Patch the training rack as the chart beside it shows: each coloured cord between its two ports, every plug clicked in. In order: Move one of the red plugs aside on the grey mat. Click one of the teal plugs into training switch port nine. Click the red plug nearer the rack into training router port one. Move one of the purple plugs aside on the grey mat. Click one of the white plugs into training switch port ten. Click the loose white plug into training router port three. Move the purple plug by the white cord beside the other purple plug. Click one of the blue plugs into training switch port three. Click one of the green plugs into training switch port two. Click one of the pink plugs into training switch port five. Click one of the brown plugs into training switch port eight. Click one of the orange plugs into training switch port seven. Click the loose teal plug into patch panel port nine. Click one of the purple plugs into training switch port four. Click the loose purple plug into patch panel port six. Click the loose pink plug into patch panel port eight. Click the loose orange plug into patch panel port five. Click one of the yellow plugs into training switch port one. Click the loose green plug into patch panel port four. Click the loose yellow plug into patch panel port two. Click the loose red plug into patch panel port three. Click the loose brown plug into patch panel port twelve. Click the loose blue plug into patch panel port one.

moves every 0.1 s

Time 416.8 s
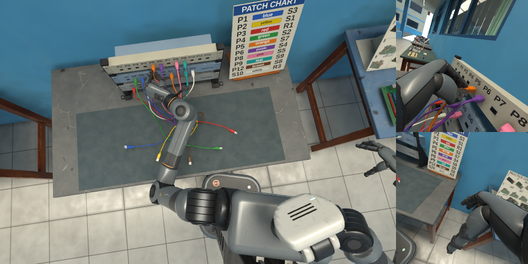C578 R675747273470595497493501600096t517487622i529606623m506607625r482607621e667715168 L460731359482539590596526507000t517463622i524448625m506462619r486457557e469754240

L501502509e496497501
R501501504 L500502508
L501502508
R500501503 L500502508
hold
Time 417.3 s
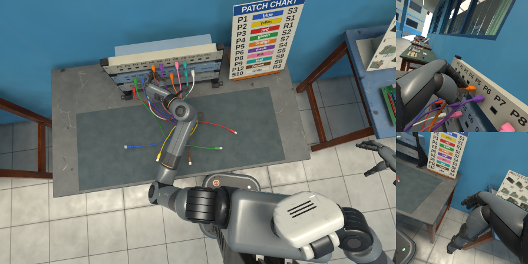C578 R676747273470595497494502600096t517487622i529606623m506607625r482607621e667715168 L460731359483539590596526507000t517463622i524448626m506462619r486457557e468753239

R500501504
hold
hold
hold
hold
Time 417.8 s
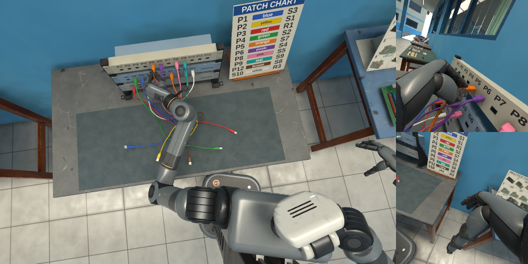C578 R675747273470595497494502600096t517487622i529606623m506607625r482607621e667715168 L460731359483539590596526507000t517463622i524448626m506462619r486457557e468753239

L501502508i498522490
L501501507t503475489i499516493m500501498r500501502
L501501506t501492497i500502497m500487503r500502506
L501500504t500507501i501492499m500480504
L502497497t500510502i501494498m500477505r500501506
